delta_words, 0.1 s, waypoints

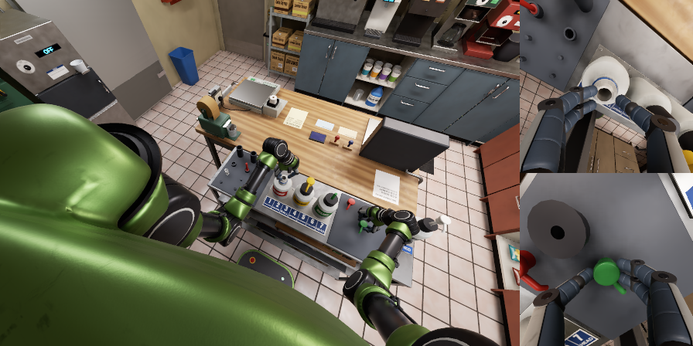R 536 903 228, 2 100 -4, 42 -5 -90, 31, tips 0 -26 146, 12 23 147, -12 23 148. L 123 747 419, -2 100 0, 100 2 1, 25, tips 0 22 146, 12 -21 147, -12 -21 147. Base. Camera 933, 0 86 51, 100 0 0

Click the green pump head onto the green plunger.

R left 1 up 10 tipaway 0 close 18t500528487i500480492m500478491 L left 28 up 8 away 11 open 1t500500500i500499500m500500500 B500500500
